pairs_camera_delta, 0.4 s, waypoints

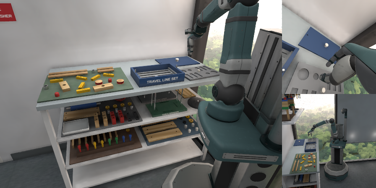R 323 -279 1135, -1 87 49, -2 -49 87, 14, tips 15 26 125, 15 67 125, 6 44 74. Base. Camera 460, 1 -87 -49

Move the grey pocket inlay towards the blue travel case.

position x=+83 y=+6 z=+4 rotation rx=+0.1 ry=+7.5 rz=+3.7 grip=-1 thumb thumb_x=+0 thumb_y=+0 thumb_z=+0 index index_x=+0 index_y=+0 index_z=+0 middle middle_x=+0 middle_y=+0 middle_z=-1 | base forward=+0 left=+0 turn_left=+0.0
